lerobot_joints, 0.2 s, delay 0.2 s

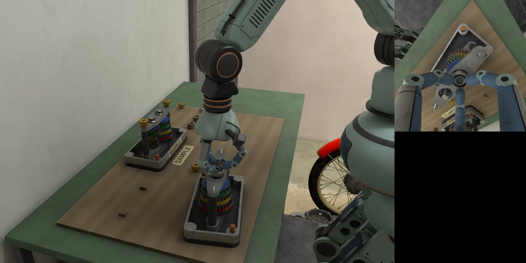R joints -41 36 100 -6 39 30, 380 340 916, 0 0 -100, 96 27 0, 22, tips 0 -20 132, 16 9 133, -16 9 132. Torso joints 303. Base. Camera 197 990 1353, 30 -84 -45, -94 -33 -1
{"j1.pos": -40.9, "j2.pos": 36.2, "j3.pos": 100.0, "j4.pos": -5.7, "j5.pos": 39.4, "j6.pos": 29.7, "grip.pos": 15, "thumb_x.pos": 0.0, "thumb_y.pos": -19.8, "thumb_z.pos": 132.3, "index_x.pos": 16.0, "index_y.pos": 9.0, "index_z.pos": 132.7, "middle_x.pos": -16.1, "middle_y.pos": 9.4, "middle_z.pos": 132.4, "t1.pos": 303.2, "forward.pos": 0.0, "left.pos": 0.0, "turn_left.pos": 0.0}

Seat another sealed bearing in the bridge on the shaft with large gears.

{"j1.pos": -40.9, "j2.pos": 36.7, "j3.pos": 100.1, "j4.pos": -5.7, "j5.pos": 38.9, "j6.pos": 29.8, "grip.pos": 10, "thumb_x.pos": 0.0, "thumb_y.pos": -16.7, "thumb_z.pos": 132.3, "index_x.pos": 13.6, "index_y.pos": 8.3, "index_z.pos": 132.6, "middle_x.pos": -13.8, "middle_y.pos": 8.4, "middle_z.pos": 132.3, "t1.pos": 303.2, "forward.pos": 0.0, "left.pos": 0.2, "turn_left.pos": 0.0}
